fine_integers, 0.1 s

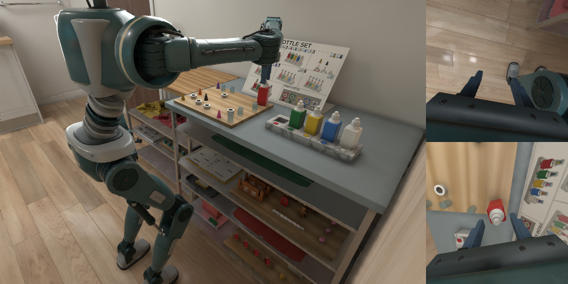R 583 -234 994, 0 0 -100, 95 31 0, 56. L 144 290 462, -1 0 -100, -1 -100 1, 61. Base. Camera -311 -790 1309, 61 59 -53, 70 -71 1
58311,-23399,99427,18503,25387,-35,5584,14357,28971,46211,31365,-128,-190,6136,0,0,0

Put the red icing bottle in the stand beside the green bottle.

58311,-23399,96228,18506,25385,-33,5584,14359,28951,46235,31366,-127,-190,6136,1,1,0
